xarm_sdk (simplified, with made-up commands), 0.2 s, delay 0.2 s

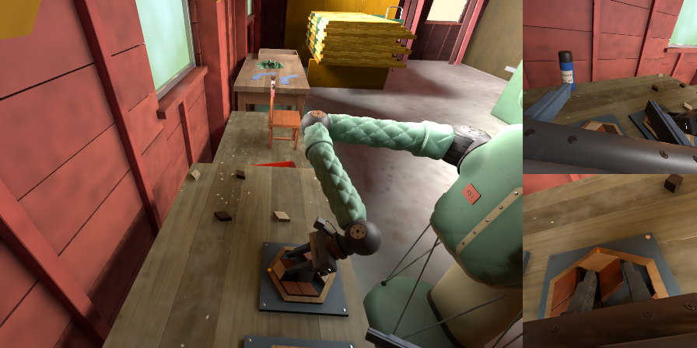R 745 129 39, 81 -6 -59, -8 -100 0, 41. L 699 444 239, 85 -51 -11, -52 -84 -12, 110. Base. Camera 857 552 657, -4 -81 -59, -100 3 3
right.set_servo_cartesian([744.7, 128.8, 38.6, 179.9, -54.1, -4.5])
right.set_gripper_position(313)
left.set_servo_cartesian([698.7, 444.2, 238.8, -131.7, -80.5, -79.6])
left.set_gripper_position(850)
base.move(0.0, 0.0, 0.0)

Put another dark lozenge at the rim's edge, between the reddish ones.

right.set_servo_cartesian([748.0, 116.1, 61.8, 179.7, -54.0, -4.8])
right.set_gripper_position(406)
left.set_servo_cartesian([698.2, 444.4, 239.0, -131.3, -80.5, -80.0])
